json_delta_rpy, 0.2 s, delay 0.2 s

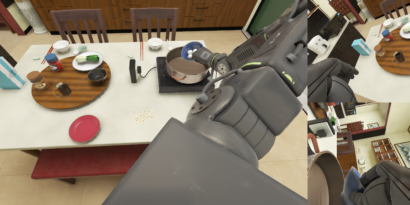R 299 -688 216, 41 -58 -71, 90 15 40, 0, tips 17 36 103, 18 47 105, 6 40 103, -10 39 101, -21 41 91. L 570 -11 445, 0 0 -100, -100 0 0, 81, tips 13 10 103, 18 -89 104, 3 -90 105, -11 -90 102, -24 -88 86. Camera 97 -62 688, 36 -47 -81, -80 -60 0

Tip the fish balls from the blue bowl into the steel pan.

{"right": {"position": {"x": -1.3, "y": -13.1, "z": -5.9}, "rotation": {"roll": -6.5, "pitch": 4.7, "yaw": 1.0}, "little": {"little_x": -0.9, "little_y": 0.3, "little_z": 0.6}}}
